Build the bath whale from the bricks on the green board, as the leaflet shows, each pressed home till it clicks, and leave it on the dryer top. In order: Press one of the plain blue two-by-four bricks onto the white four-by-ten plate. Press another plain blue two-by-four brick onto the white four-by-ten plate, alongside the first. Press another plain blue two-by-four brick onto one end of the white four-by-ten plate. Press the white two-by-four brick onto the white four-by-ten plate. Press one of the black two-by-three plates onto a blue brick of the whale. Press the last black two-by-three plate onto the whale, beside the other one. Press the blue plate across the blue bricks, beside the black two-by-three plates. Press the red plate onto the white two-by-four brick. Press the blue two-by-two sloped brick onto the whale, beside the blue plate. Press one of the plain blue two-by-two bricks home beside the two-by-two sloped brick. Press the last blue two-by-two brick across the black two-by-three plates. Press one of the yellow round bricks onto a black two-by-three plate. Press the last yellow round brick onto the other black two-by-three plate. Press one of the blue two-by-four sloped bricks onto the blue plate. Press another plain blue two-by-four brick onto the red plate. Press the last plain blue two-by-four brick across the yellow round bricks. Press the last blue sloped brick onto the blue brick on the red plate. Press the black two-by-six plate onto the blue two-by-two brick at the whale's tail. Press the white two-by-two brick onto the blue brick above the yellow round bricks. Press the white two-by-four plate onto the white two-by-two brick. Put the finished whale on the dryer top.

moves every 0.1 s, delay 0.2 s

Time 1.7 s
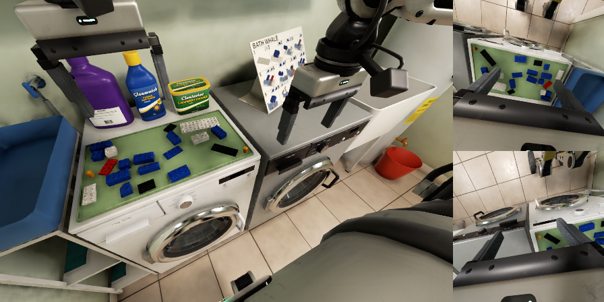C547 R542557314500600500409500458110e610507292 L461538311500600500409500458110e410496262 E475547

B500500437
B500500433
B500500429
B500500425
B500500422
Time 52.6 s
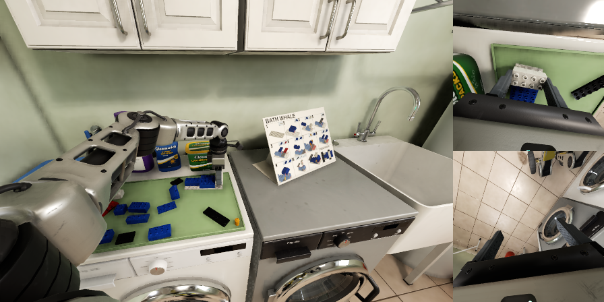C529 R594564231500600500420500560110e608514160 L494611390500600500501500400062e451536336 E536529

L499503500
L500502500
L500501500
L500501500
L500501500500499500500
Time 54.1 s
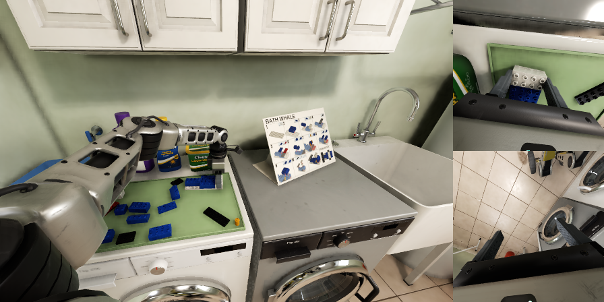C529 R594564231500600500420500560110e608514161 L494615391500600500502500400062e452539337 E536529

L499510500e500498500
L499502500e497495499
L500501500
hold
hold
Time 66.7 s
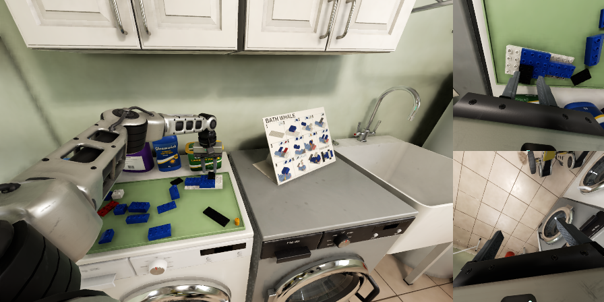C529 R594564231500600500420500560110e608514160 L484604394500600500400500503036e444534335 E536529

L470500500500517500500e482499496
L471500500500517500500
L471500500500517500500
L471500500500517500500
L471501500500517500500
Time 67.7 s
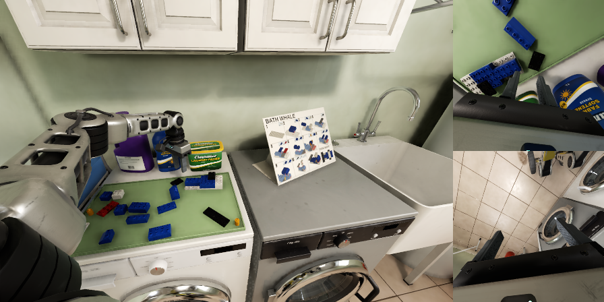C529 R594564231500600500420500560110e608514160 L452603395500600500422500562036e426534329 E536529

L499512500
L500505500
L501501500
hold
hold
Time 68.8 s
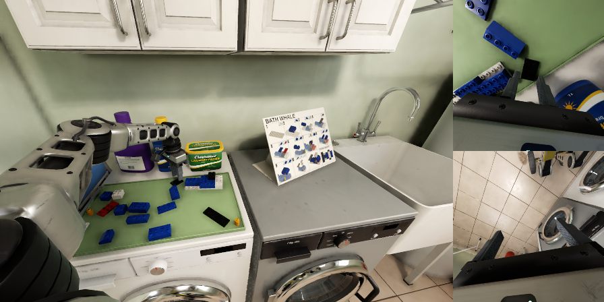C529 R594564231500600500420500560110e608514160 L448613395500600500426500568036e426538329 E536529

L500505500
hold
hold
hold
L500500500500500500465
hold
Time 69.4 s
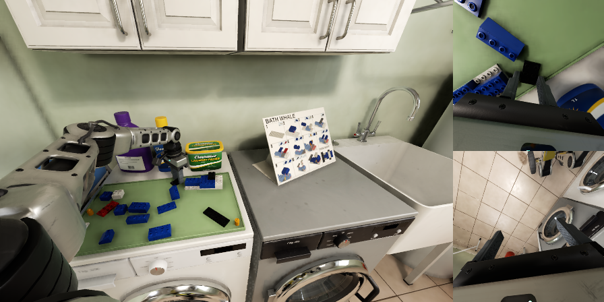C529 R594564231500600500420500560110e608514160 L448617395500600500426500567036e427540330 E536529

hold
hold
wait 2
L501487499e497491500
L503473499500498500500
L511464497500493500500
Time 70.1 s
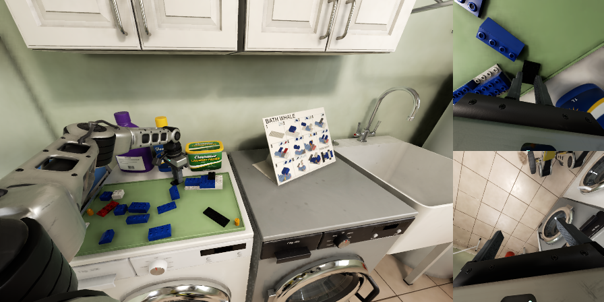C529 R594564231500600500420500560110e608514160 L448617395500600500426500568025e427540330 E536529

L520464495500488500500
L527471494500485500500
L530482494499483500500
L532492493499482500500
L532497493500482500500
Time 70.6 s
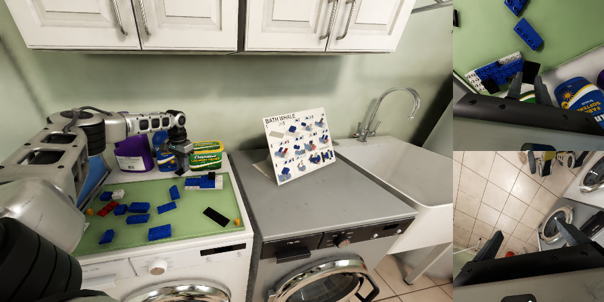C529 R594564231500600500420500560110e608514160 L456601393500600500417500555025e425533329 E536529

L531499493500482500500e513494505
L531500493500482500500
L531500493500482500500
L530502493500482500500
L527507494500484499500
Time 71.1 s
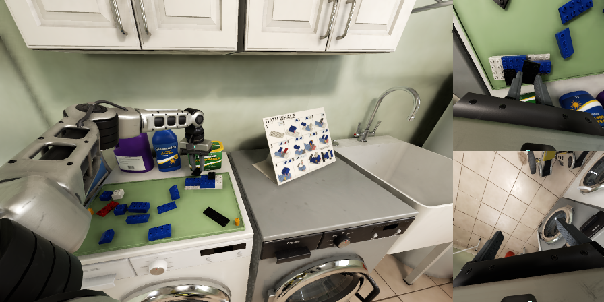C529 R594564231500600500420500560110e608514160 L473598389500600500403500525025e432530331 E536529

L523514495500487499500
L514518497500492500500
L506519499500496500500
L502513500
L500506500
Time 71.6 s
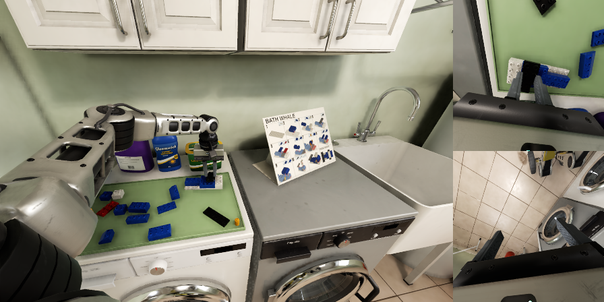C529 R594564231500600500420500560110e608514160 L485603386500600500400500499025e439532334 E536529

hold
hold
hold
L500501500
L500503500
L500503500
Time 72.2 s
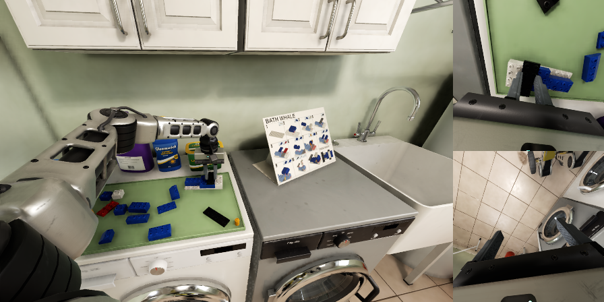C529 R594564231500600500420500560110e608514160 L486607386500600500400500498025e440534334 E536529

L500502500
L500502500
hold
hold
hold
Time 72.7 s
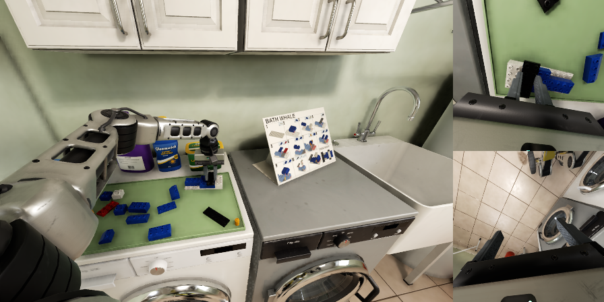C529 R594564231500600500420500560110e608514160 L486608386500600500400500498025e440534334 E536529

L500503500
L500507500
L500511500
L500512500
L500513500
L500510500
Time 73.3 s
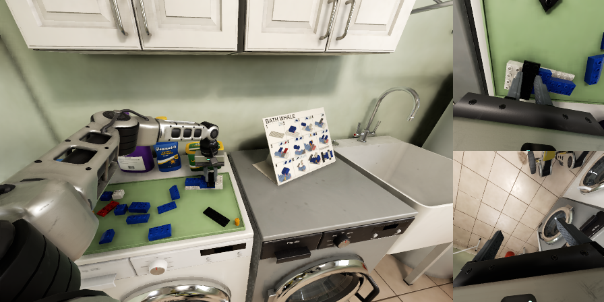C529 R594564231500600500420500560110e608514160 L486610387500600500400500498025e440535334 E536529

L499506500
L499503500
L500502500
hold
hold
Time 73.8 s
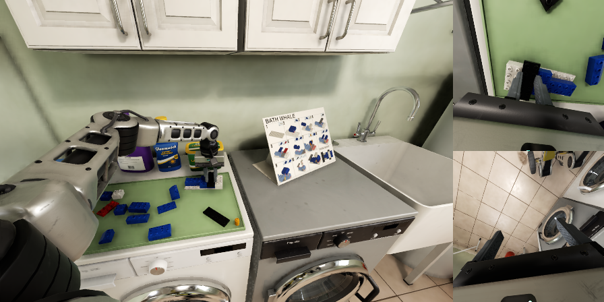C529 R594564231500600500420500560110e608514160 L486610386501600500400501498025e440535334 E536529

hold
L499502500500500501511
hold
hold
hold
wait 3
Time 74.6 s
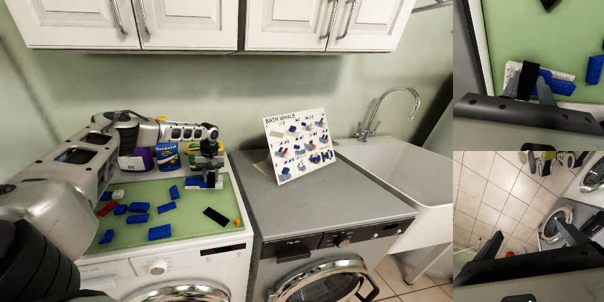C529 R594564231500600500420500560110e608514160 L486611386500600500400500498036e440535334 E536529

hold
L499488498500499500500e497491499
L495477495500498500500
L483475487500494499500
L471481479499490500540
L463490473499487500500
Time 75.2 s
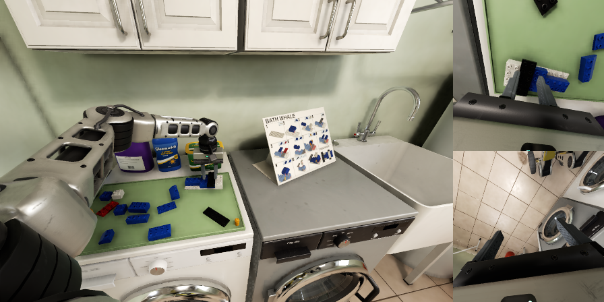C529 R594564231500600500420500560110e608514160 L484605385500600500400500496036e438532334 E536529

L461497470500487500500
L460500469500487500500
L460500470500486500500
L460500470499486500500
L462501471499487500500
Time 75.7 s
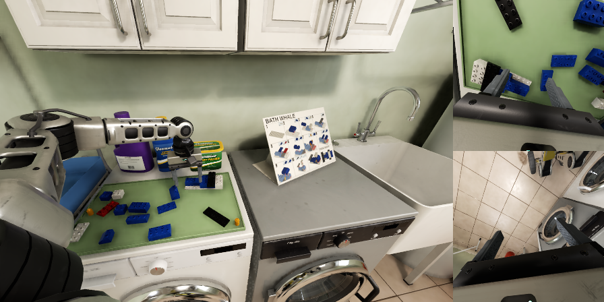C529 R594564231500600500420500560110e608514160 L464601370500600500404500473076e415533323 E536529

L469508476499489500500
L477515483500492501500
L487519491
L495518496499499500500
L499512499
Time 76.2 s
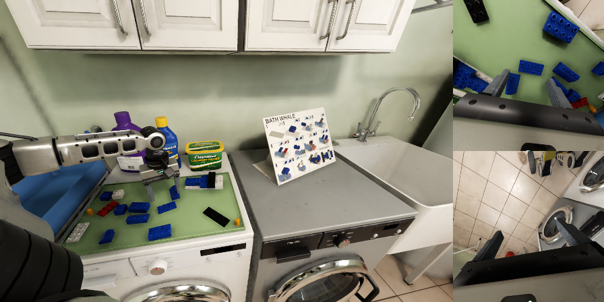C529 R594564231500600500420500560110e608514160 L448604359500600500411500455076e398539307 E536529

L500506500
hold
hold
hold
L500508500
L500516500
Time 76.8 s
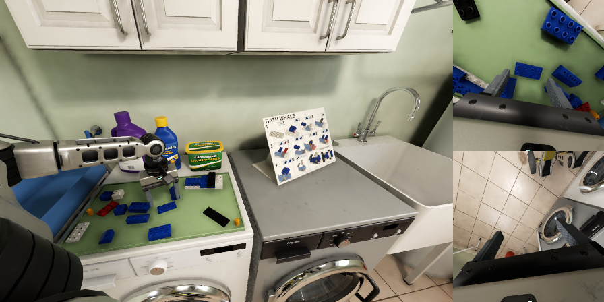C529 R594564231500600500420500560110e608514160 L447610358500600499411500454076e398539307 E536529

L500519500
L501517500
L500512500
L500506501
hold
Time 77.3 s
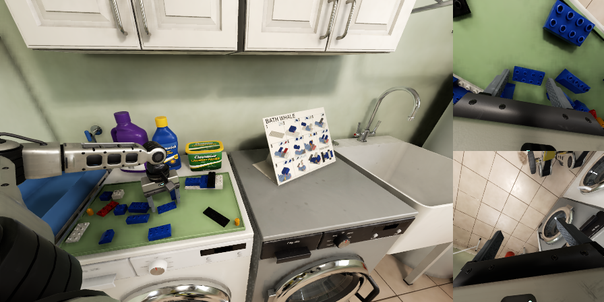C529 R594564231500600500420500560110e608514160 L447616357500600499411500454076e399539309 E536529

L500500500
hold
hold
L500500500501500500460
L500500500500500500460
L500500500500500500460
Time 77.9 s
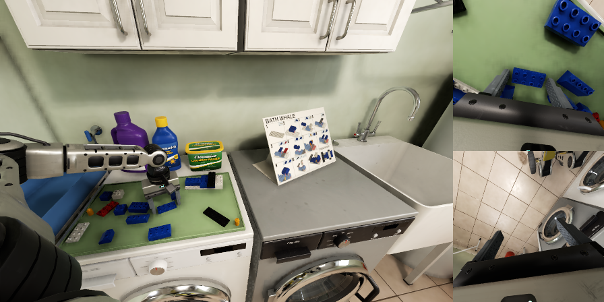C529 R594564231500600500420500560110e608514160 L447618358500600499411500454076e400539309 E536529

L500500500500500500490
L500500500500500500490
L500500500500500500490
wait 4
L501486501500499500500
L503472503500497500500
L508464509500491500500
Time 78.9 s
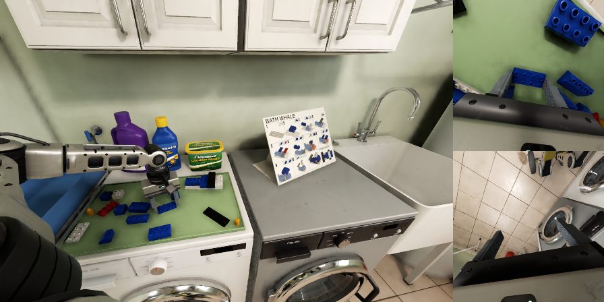C529 R594564231500600500420500560110e608514160 L447618358500600500411500454063e400539309 E536529

L513465514500486500500
L517473518500483500500
L518483519500482500500
L518492520500481501500
L518496519500481500500
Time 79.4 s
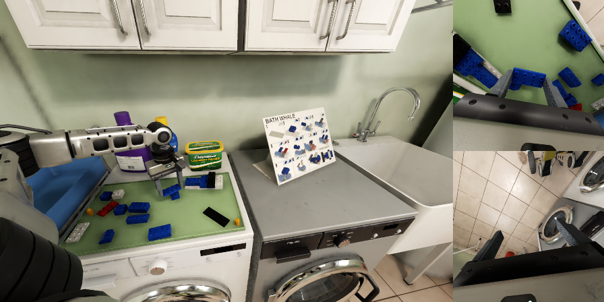C529 R594564231500600500420500560110e608514160 L453601364500600500423500436063e402537312 E536529

L518498519500481500500e521492517
L518499519500482500500e522491517
L518500520501482500500
L518501519501481500500
L517500519500481500500
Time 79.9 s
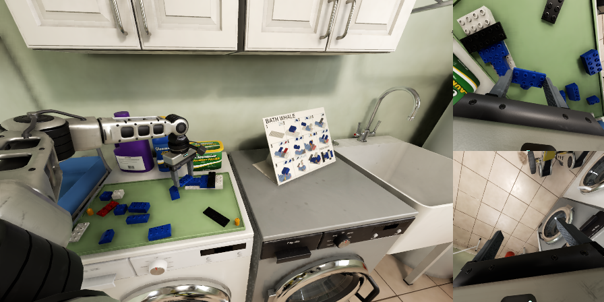C529 R594564231500600500420500560110e608514160 L462599373500600499447499415063e413533322 E536529

L518500519500482500500
L518500520500482500500
L518502519501482500500
L516507518501483500500
L514513515500485500500
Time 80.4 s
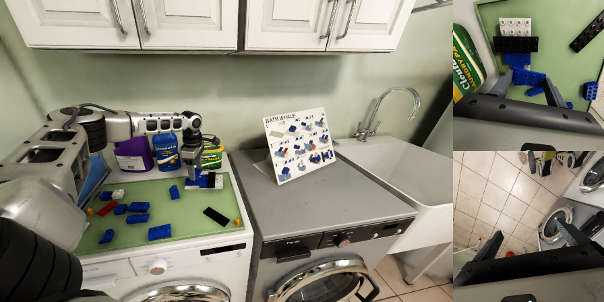C529 R594564231500600500420500560110e608514160 L472600385500600499483499402063e426532329 E536529

L509518510500490500500
L505519505501495500500e512505505
L501513502
L500505501
hold
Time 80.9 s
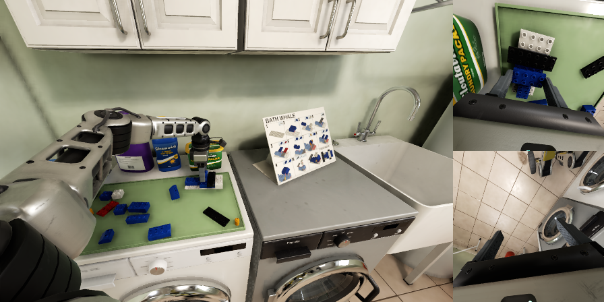C529 R594564231500600500420500560110e608514160 L478607390500600499502499400063e437534333 E536529

L500500500
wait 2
L500502500
L501503500500501500500
L501503500
L501502500
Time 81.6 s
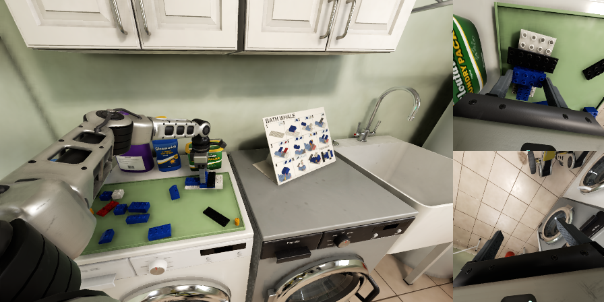C529 R594564231500600500420500560110e608514160 L478609390500600500502500400063e437534333 E536529

L500502500
hold
hold
hold
L500500500500500499500
hold
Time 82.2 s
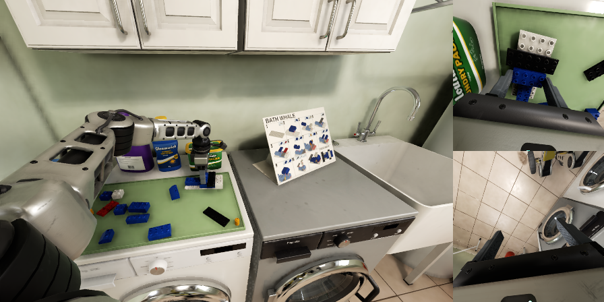C529 R594564231500600500420500560110e608514160 L478610390500600500501500400063e438535334 E536529

hold
L500500500
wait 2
L500503500
L500506500
L500509500
L500511500
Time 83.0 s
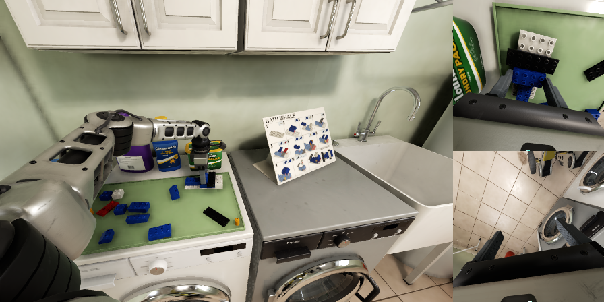C529 R594564231500600500420500560110e608514160 L478610390501600500501500400063e438535333 E536529

L500516500
L499520500499500501500
L499518500
L499517500
L499510500
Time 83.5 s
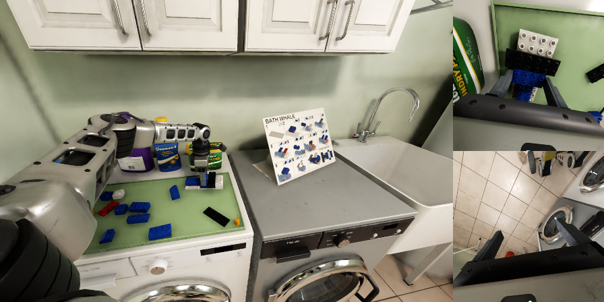C529 R594564231500600500420500560110e608514161 L478612391501600501501501400063e439537335 E536529

L499502500
L500501500
hold
L500501499
hold
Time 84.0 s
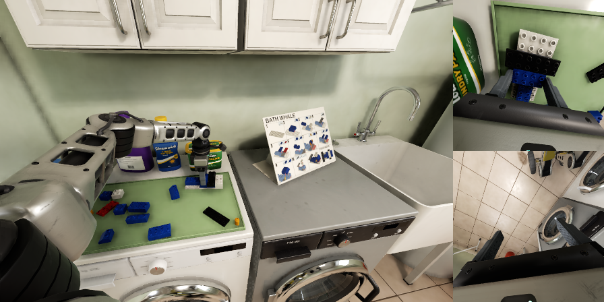C529 R594564231500600500420500560110e608514160 L478611390501600500501500400063e438536334 E536529

L499501499499501501510
L499501499499501501506
L500500500500500500500
hold
hold
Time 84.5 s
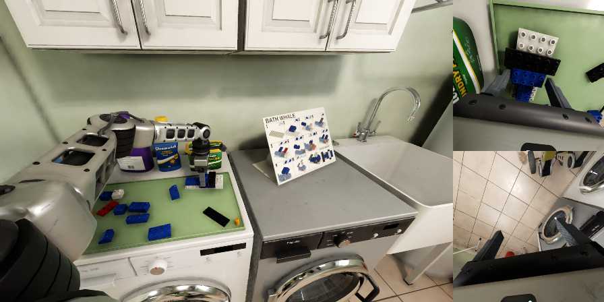C529 R594564231500600500420500560110e608514160 L478612390500600500501500400073e438537334 E536529

hold
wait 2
L499486500
L496473498
L481472492500502500500e476485491
L464481485500505500504
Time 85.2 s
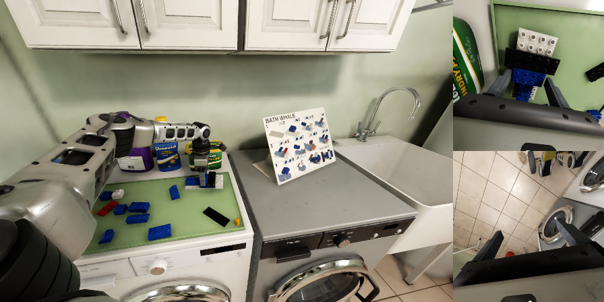C529 R594564231500600500420500560110e608514160 L478610390500600500501500400069e437536333 E536529

L452491481500506500500
L449497479499506500500
L449500479499506500500
L449500479500506500500
L448500479500507500500
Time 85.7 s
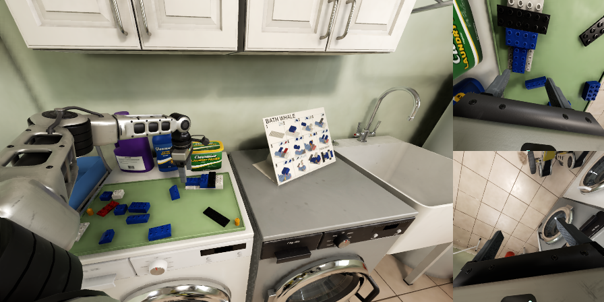C529 R594564231500600500420500560110e608514160 L459601383500600500493500400073e418533325 E536529

L448500478499507500500
L449501478499506501500
L449500479500506501500
L448500479500506500500e478515465
L448500479500506500500e481516466
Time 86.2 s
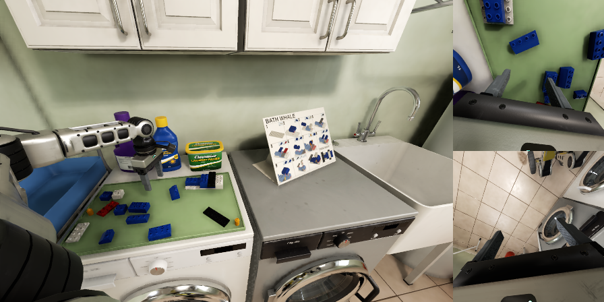C529 R594564231500600500420500560110e608514160 L434601373501600500482500402073e399538308 E536529

L449501479499506500500e485512469
L450502479499506501500e488510471
L456507482500505501500
L466512486500504500500
L479518492500503500500
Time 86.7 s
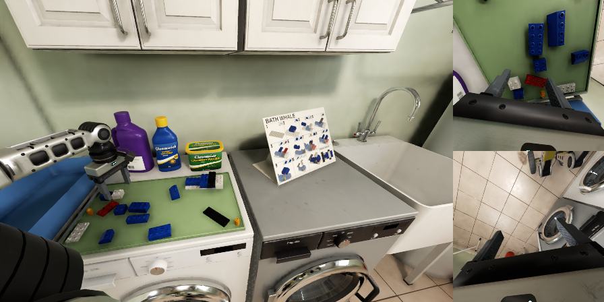C529 R594564231500600500420500560110e608514160 L404601361500600500470500405073e389545290 E536529

L491520497
L498514499
L500506500
hold
L500500500
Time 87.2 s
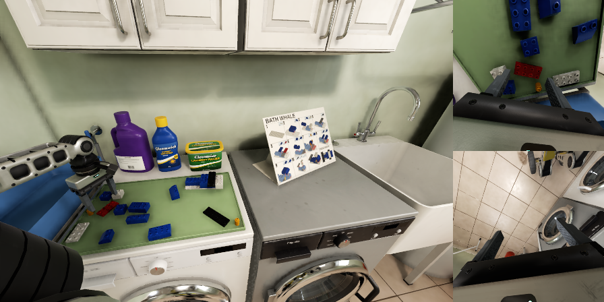C529 R594564231500600500420500560110e608514160 L394609357500600500466500406073e387546285 E536529

hold
hold
L500508500
L500516499
L500519500
L500517500
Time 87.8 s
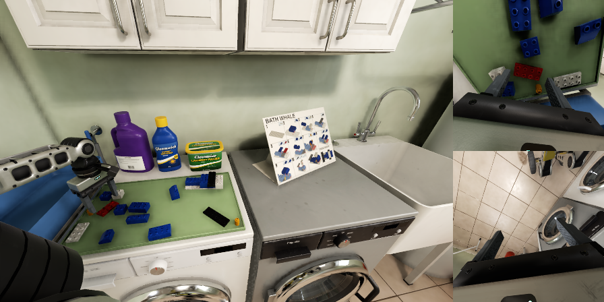C529 R594564231500600500420500560110e608514160 L394612357500600500466500406073e387546285 E536529

L500512500
L500506500
hold
hold
hold
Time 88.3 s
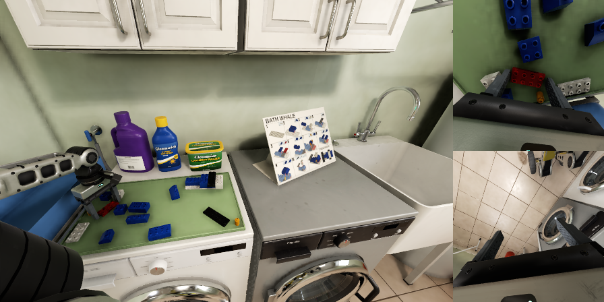C529 R594564231500600500420500560110e608514160 L394618356500600500466500406073e388546287 E536529

L500500500500500500460
L500500500500500500460
L500500500500500500460
L500500500500500500490
L500500500500500500490
L500500500500500500490
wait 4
L500486500e499502496
L502471500e499503497
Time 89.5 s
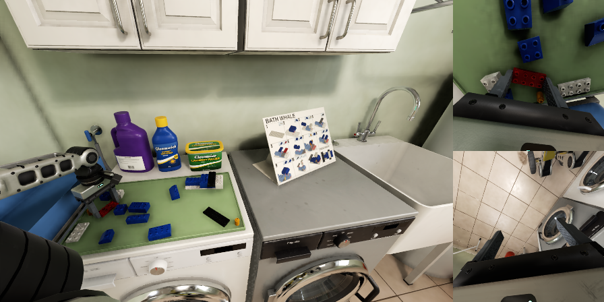C529 R594564231500600500420500560110e608514160 L394618357500600500466500406063e388546287 E536529

L509461503500499500500
L518459506500498500500
L532471512499497500500
L544486516499496500500
L551496518500495500500
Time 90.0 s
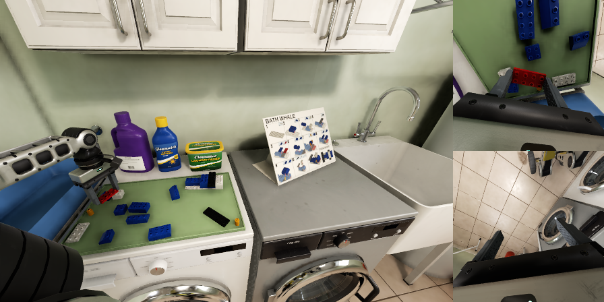C529 R594564231500600500420500560110e608514160 L399602358500600501468501405063e387546286 E536529

L552500518500494500500
L552500518500494500500
L552500518500495500500
L552500518500495499500
L551500518500495499500
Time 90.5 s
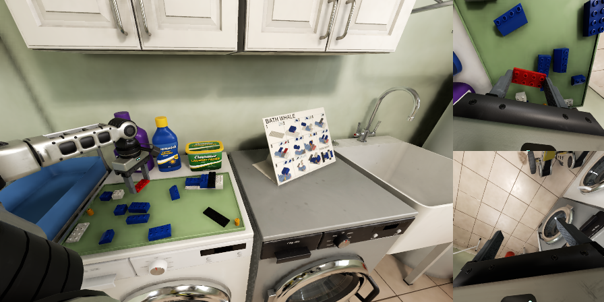C529 R594564231500600500420500560110e608514160 L426600368499600499477499403063e394540301 E536529

L551500518501494500500
L551500518501494500500
L552499518500495499500e537488530
L552500518500495500500e541488529
L552499519501495500500e543490526
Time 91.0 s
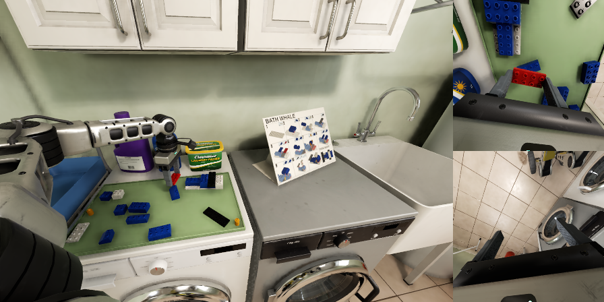C529 R594564231500600500420500560110e608514160 L451600376500600500486500401063e409535318 E536529

L551500518500495500500
L551500518500495499500
L550501518501495500500
L543507515501495500500
L534513511501496500500
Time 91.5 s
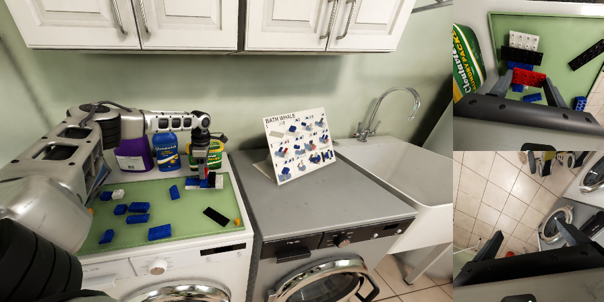C529 R594564231500600500420500560110e608514160 L482600386500600499497499400063e433531332 E536529

L519518507
L508519504
L501514501
hold
hold
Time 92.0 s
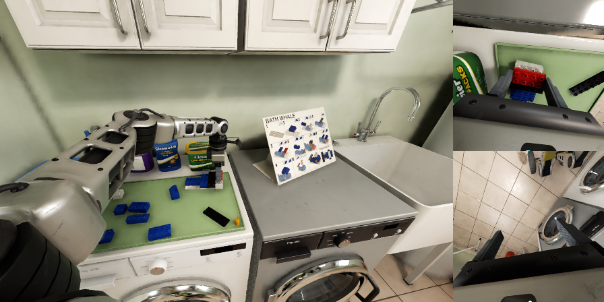C529 R594564231500600500420500560110e608514160 L494607390500600500501500400063e450535336 E536529

hold
L500502501500499500500
L501504501
hold
L500502500
L500502500
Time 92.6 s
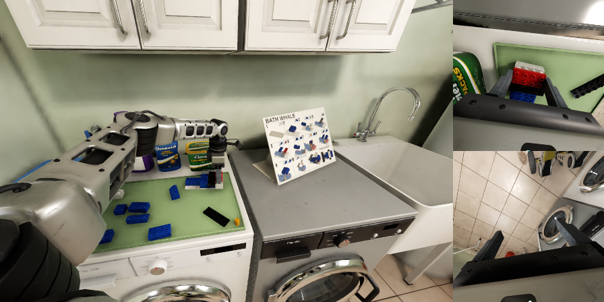C529 R594564231500600500420500560110e608514160 L494609391500600500502500400063e450536336 E536529

hold
hold
hold
L500503500
L500506500
L500509500
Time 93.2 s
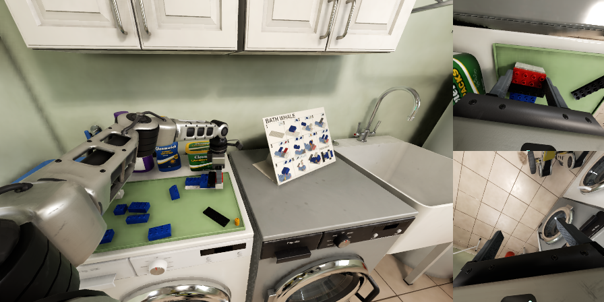C529 R594564231500600500420500560110e608514160 L494610391500600500502500400063e451537336 E536529

L500511500
L500516500
L500520500499500500500
L500518500
L499517500
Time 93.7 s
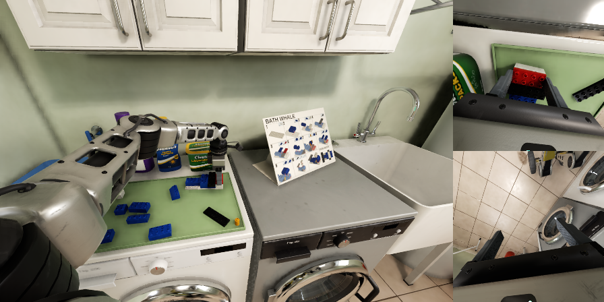C529 R594564231500600500420500560110e608514161 L494612391500600501502501400063e452538337 E536529

L500510500
L500502500e499496500
L500501500
hold
hold
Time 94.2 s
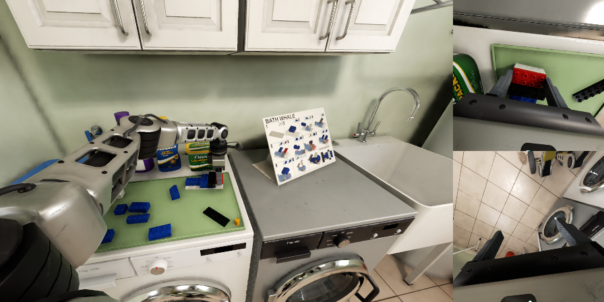C529 R594564231500600500420500560110e608514160 L494612391500600500502500400063e451538336 E536529

hold
L500500500499500500510
L499501499499500500506
L500500500500500500500
hold
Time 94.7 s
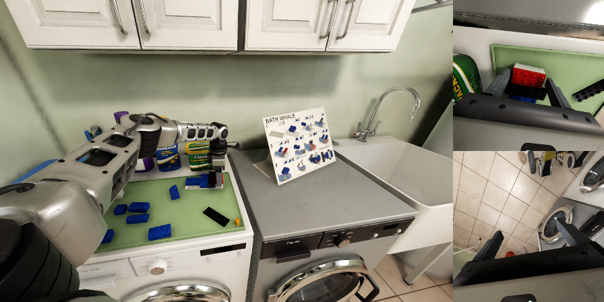C529 R594564231500600500420500560110e608514160 L494612391500600499502499400072e452537336 E536529

hold
hold
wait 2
L499486500
L496473497
L483472487500499500500
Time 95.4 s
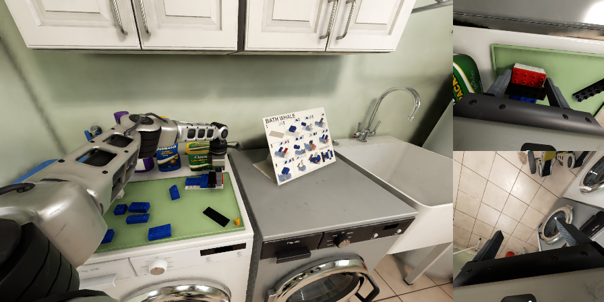C529 R594564231500600500420500560110e608514160 L494612391500600500502500400069e452537336 E536529

L468480476500497500473
L458490469500497500500e444489484
L455497466499497500500
L455501465499497500500
L454501465499497500500
